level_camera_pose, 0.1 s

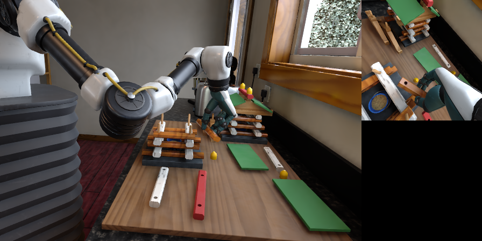R 107 234 734, -42 91 -3, 85 40 34, 18, tips 15 29 124, 24 62 126, 7 63 125, -10 42 56, -22 42 51. Base. Camera 366, 2 28 96, 100 -6 0
R527558434458591497585540534018t500500500i500500500m500500500r500500500l500500500 B500500500

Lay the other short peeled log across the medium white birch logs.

R521555441464593494574533559004t504524492i498488496m498489496r500501499
